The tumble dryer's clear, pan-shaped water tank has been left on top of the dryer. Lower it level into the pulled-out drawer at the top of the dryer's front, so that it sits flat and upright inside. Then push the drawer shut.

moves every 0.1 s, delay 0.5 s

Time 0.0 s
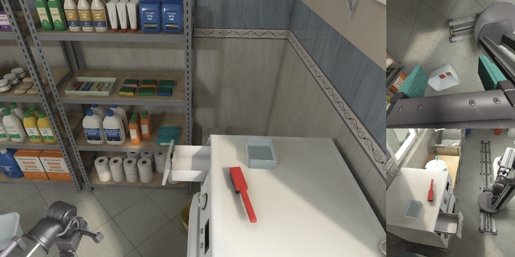C537 R402724369500600500495500400094e394675346

hold
R500499500
R500495500e500495500
R500490500e500490500
R500484500e500484500
R500480500e500480500
R500475500e500478500
R500471500e500477500
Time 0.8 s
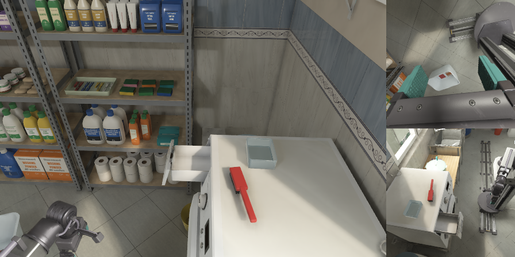C537 R402724369500600500495500400094e394675346

R500470500e500477500
R500470500e500477500
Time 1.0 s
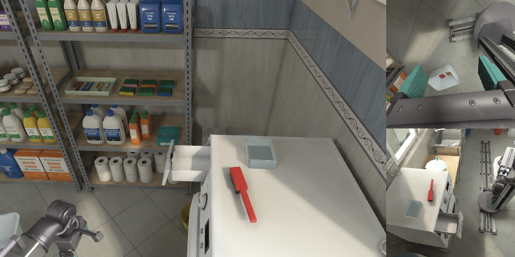C537 R402722369500600500495500400094e394673346

R500470500e500477500
R500471500e500477500
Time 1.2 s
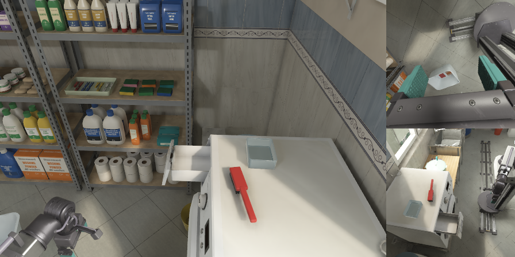C537 R402718369500600500495500400094e394669346

R500469500e500477500
R500470500e500477500
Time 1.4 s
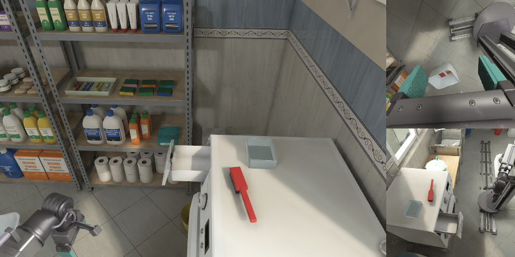C537 R402713369500600500495500400094e394664346

R500470500e500477500
R500470500e500477500
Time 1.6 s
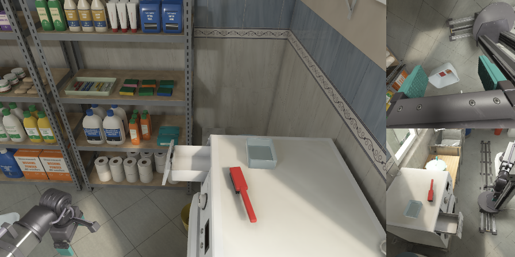C537 R402708369500600500495500400094e394660346

R500470500e500477500
R500471500e500477500
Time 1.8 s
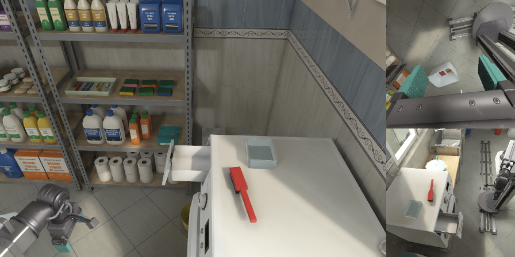C537 R402703369500600500495500400094e394654346

R500470500e500477500
R500469500e500477500
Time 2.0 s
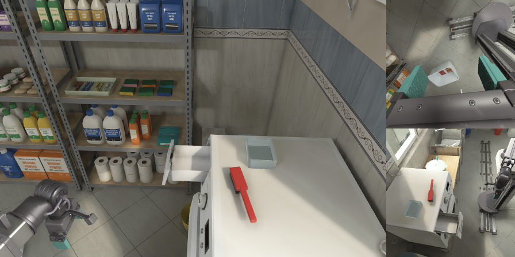C537 R402698369500600500495500400094e394649346

R500470500e500477500
R500470500e500477500
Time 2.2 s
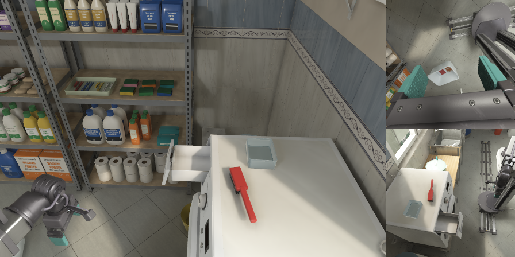C537 R402693369500600500495500400094e394644346

R500471500e500477500
R500470500e500477500
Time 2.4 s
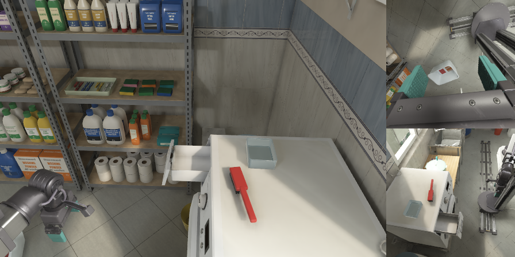C537 R402688369500600500495500400094e394640346

R500471500e500477500
R500474500e500477500
